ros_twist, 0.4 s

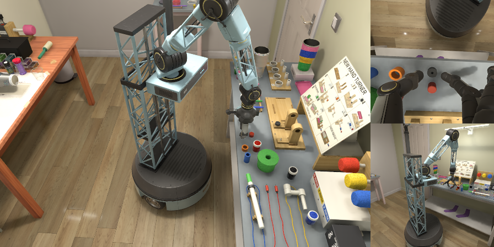R 503 -22 41, -1 0 -100, -40 92 1, 41, tips 0 -33 176, 30 124 157, 0 32 178, -30 123 158. Base. Camera 743 -1064 1132, -35 62 -70, 88 47 -3

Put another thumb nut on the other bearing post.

twist: {linear: {x: -0.002, y: 0.000, z: -0.041}, angular: {x: 0.00, y: 0.00, z: 0.00}}
gripper: {position: 0.042}
thumb: {thumb_x: 0.000, thumb_y: 0.000, thumb_z: 0.000}
index: {index_x: 0.000, index_y: 0.000, index_z: 0.000}
middle: {middle_x: 0.000, middle_y: 0.000, middle_z: 0.000}
ring: {ring_x: 0.000, ring_y: 0.000, ring_z: 0.000}
cmd_vel: {linear: {x: 0.000, y: 0.000}, angular: {z: 0.000}}
